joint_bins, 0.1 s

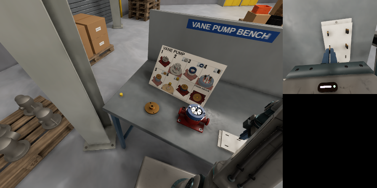R joints 20 23 -16 120 10 39 -121, 411 -233 915, -1 0 -100, -98 20 1, 3. Torso joints 505. Base. Camera -1 176 1515, 64 22 -74, 32 -95 0

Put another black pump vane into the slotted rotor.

119 120 124 126 125 138 151 0 128 128 128 128
